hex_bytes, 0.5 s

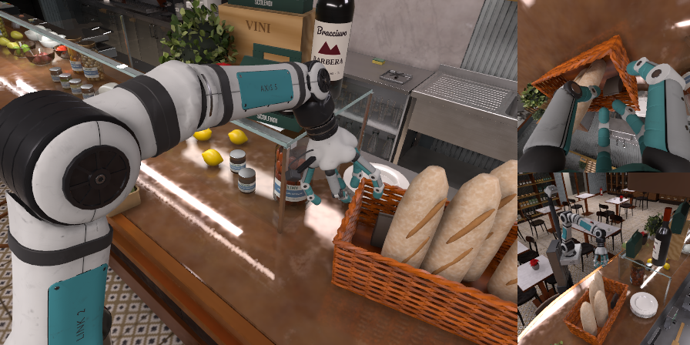R 192 459 566, 43 90 -3, 29 -11 95, 28, tips 0 -22 147, 62 -20 147, 13 18 146, -13 18 147, -62 -20 147. Camera 747, 1 60 80, 100 -2 0

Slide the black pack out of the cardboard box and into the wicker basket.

done
